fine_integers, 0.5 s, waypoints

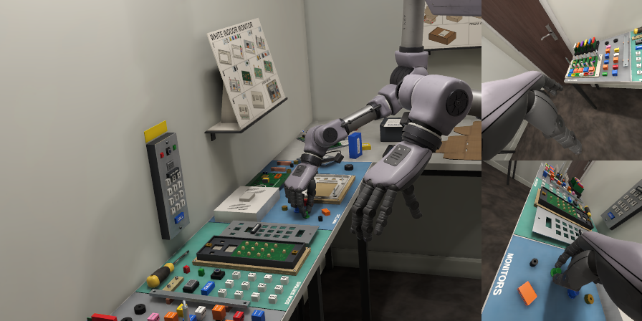R 426 -247 23, 0 1 -100, 93 36 0, 3, tips 15 33 125, 21 58 126, 5 44 74, -11 40 66, -27 38 60. L 593 425 283, 0 0 -100, -100 0 0, 96, tips 15 12 123, 26 -105 124, 5 -106 125, -16 -106 122, -40 -102 103. Base. Camera 1113 1197 706, -31 -90 -30, -93 36 -11
42592,-24696,2285,-17760,-25878,-96,273,1515,3339,12473,2143,5848,12617,500,4376,7431,-1131,4015,6598,-2706,3771,5958,59252,42460,28288,-22215,22210,-2,9600,1501,1197,12309,2592,-10542,12444,500,-10618,12530,-1612,-10636,12167,-3972,-10202,10318,0,0,0

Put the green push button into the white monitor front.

42567,-24780,3121,-17816,-25838,-96,0,1565,4243,12244,2130,4937,12286,500,4376,7131,-1131,4015,6348,-2706,3771,5758,59251,42464,28284,-22215,22210,-1,9600,1500,1194,12310,2592,-10540,12445,500,-10616,12531,-1612,-10636,12167,-3972,-10201,10319,6,-7,3
